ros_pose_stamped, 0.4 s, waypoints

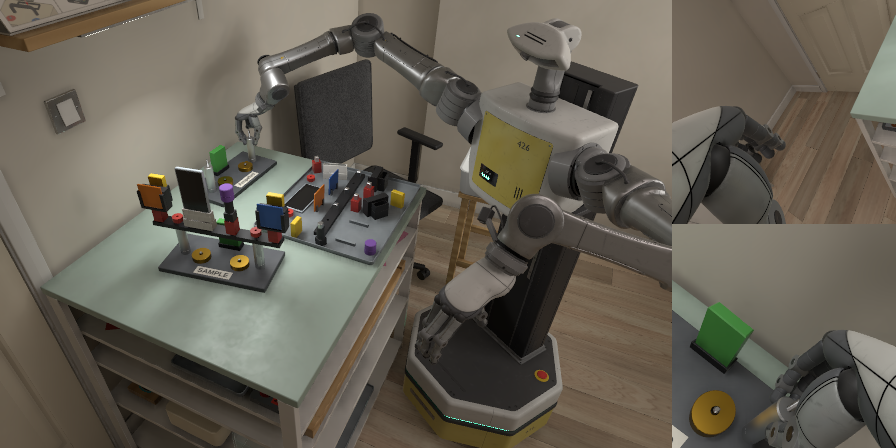R 548 -723 96, 0 1 -100, 59 -80 -1, 17, tips 16 34 134, 26 67 135, 6 67 135, -10 44 64. L 603 338 233, 0 0 -100, -100 0 0, 104, tips 9 10 133, 25 -112 135, 6 -113 135, -11 -113 131. Base. Camera 1044 700 872, -40 -68 -61, -86 51 0
right_pose: {position: {x: 0.5477, y: -0.7234, z: 0.0957}, orientation: {x: -0.950, y: -0.312, z: -0.002, w: 0.006}}
right_gripper: {position: 0.0170}
right_thumb: {thumb_x: 0.0158, thumb_y: 0.0338, thumb_z: 0.1338}
right_index: {index_x: 0.0257, index_y: 0.0667, index_z: 0.1345}
right_middle: {middle_x: 0.0065, middle_y: 0.0674, middle_z: 0.1345}
right_ring: {ring_x: -0.0104, ring_y: 0.0436, ring_z: 0.0641}
left_pose: {position: {x: 0.6035, y: 0.3382, z: 0.2332}, orientation: {x: -0.707, y: 0.707, z: 0.002, w: 0.000}}
left_gripper: {position: 0.1037}
left_thumb: {thumb_x: 0.0088, thumb_y: 0.0099, thumb_z: 0.1331}
left_index: {index_x: 0.0249, index_y: -0.1124, index_z: 0.1349}
left_middle: {middle_x: 0.0065, middle_y: -0.1126, middle_z: 0.1353}
left_ring: {ring_x: -0.0113, ring_y: -0.1132, ring_z: 0.1313}
base: {forward: 0.0000, left: 0.0000, turn_left: 0.000}

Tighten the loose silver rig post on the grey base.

right_pose: {position: {x: 0.5493, y: -0.7246, z: 0.0965}, orientation: {x: -0.994, y: 0.110, z: 0.000, w: 0.000}}
right_gripper: {position: 0.0026}
right_thumb: {thumb_x: 0.0168, thumb_y: 0.0496, thumb_z: 0.1288}
right_index: {index_x: 0.0240, index_y: 0.0608, index_z: 0.1327}
right_middle: {middle_x: 0.0065, middle_y: 0.0604, middle_z: 0.1315}
right_ring: {ring_x: -0.0114, ring_y: 0.0454, ring_z: 0.0602}
left_pose: {position: {x: 0.6037, y: 0.3385, z: 0.2330}, orientation: {x: -0.707, y: 0.707, z: 0.001, w: 0.000}}
base: {forward: 0.0000, left: 0.0001, turn_left: 0.000}
